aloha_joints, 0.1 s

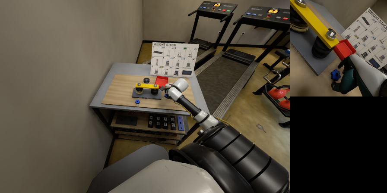R joints -4 45 109 24 -68 35, 436 -446 914, 0 -1 -100, 95 -32 1, 31, tips 15 15 124, 15 78 126, 6 44 74, -10 40 65, -22 40 58. Torso joints 408. Base. Head -28 49. Camera 63 -42 1506, 57 -31 -76, -47 -88 0
[-0.075, 0.782, 1.905, 0.425, -1.179, 0.605, 0.32, 0.015, 0.015, 0.124, 0.015, 0.078, 0.126, 0.006, 0.044, 0.074, -0.010, 0.040, 0.065, -0.022, 0.040, 0.058, 0.408, 0.000, 0.000, 0.000, -0.494, 0.861]

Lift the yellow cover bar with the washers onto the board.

[-0.076, 0.832, 1.943, 0.459, -1.205, 0.639, 0.32, 0.015, 0.015, 0.124, 0.015, 0.078, 0.126, 0.006, 0.044, 0.074, -0.010, 0.040, 0.065, -0.022, 0.040, 0.058, 0.408, 0.000, 0.000, 0.000, -0.493, 0.861]
